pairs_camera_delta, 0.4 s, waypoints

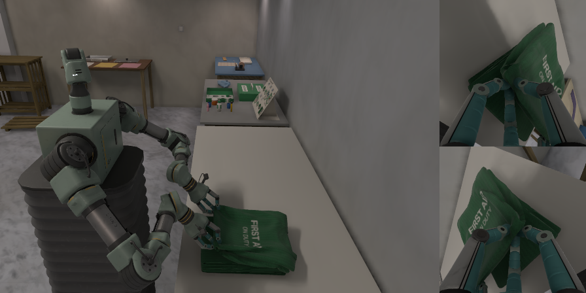R -15 360 1190, 65 68 35, -76 59 28, 5, tips 0 -10 147, 6 9 145, -6 9 145. L -18 269 1371, 65 68 35, 76 -59 -28, 5, tips 0 10 146, 7 -8 146, -4 -10 145. Base. Camera 983, 2 -90 -44

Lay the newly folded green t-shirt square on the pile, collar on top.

R: position x=-8 y=+7 z=+3 grip=-5 thumb thumb_x=+0 thumb_y=+16 thumb_z=-9 index index_x=-5 index_y=-9 index_z=-4 middle middle_x=+6 middle_y=-8 middle_z=-4 | L: position x=-8 y=+7 z=+4 rotation rx=+0.0 ry=+0.0 rz=+0.0 grip=-5 thumb thumb_x=+0 thumb_y=-16 thumb_z=-9 index index_x=-6 index_y=+8 index_z=-4 middle middle_x=+3 middle_y=+9 middle_z=-4 | base forward=+0 left=+0 turn_left=+0.0
